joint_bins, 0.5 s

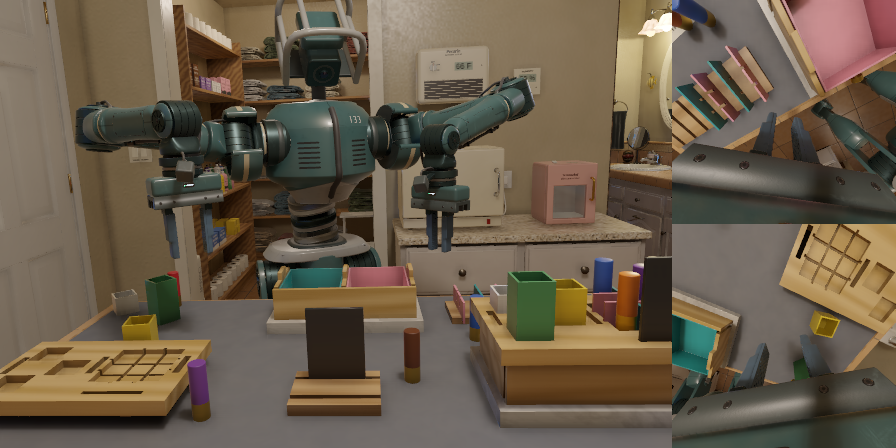R joints 114 68 -110 101 -81 90 18, 441 -369 184, 0 1 -100, 23 -97 -1, 45. L joints 108 32 -113 106 -78 73 1, 431 111 130, 0 -1 -100, -93 -37 0, 22. Torso joints 437. Base. Camera 1280 -406 365, -93 32 -18, 34 94 -4

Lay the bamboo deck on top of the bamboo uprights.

100 110 122 41 131 107 130 103 124 128 119 90 135 127 158 52 129 128 128 128
